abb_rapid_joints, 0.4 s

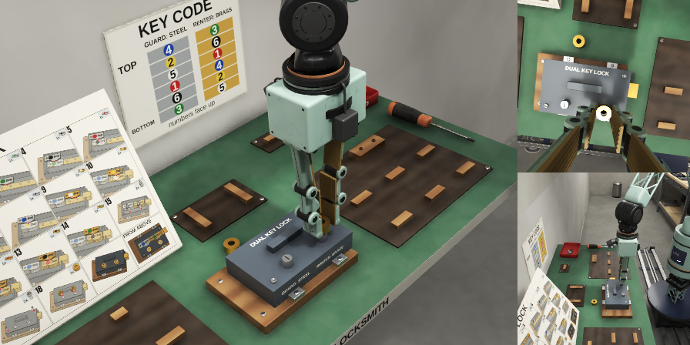R joints -11 38 104 0 39 42, 776 140 105, -1 0 -100, -52 -85 1, 27. Torso joints 89. Base. Camera 619 887 750, 26 -77 -59, -96 -26 -8
MoveAbsJ [-10.6,37.8,103.7,-0.2,38.9,42.1], vmax, fine, tool0;
g_MoveTo 26.7;
Set_torso [89.3];
Set_base [0.0,0.0,0.0];

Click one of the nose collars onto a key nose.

MoveAbsJ [-10.7,38.0,104.0,-0.3,38.2,42.3], vmax, fine, tool0;
g_MoveTo 12.3;
Set_base [0.1,0.1,0.0];
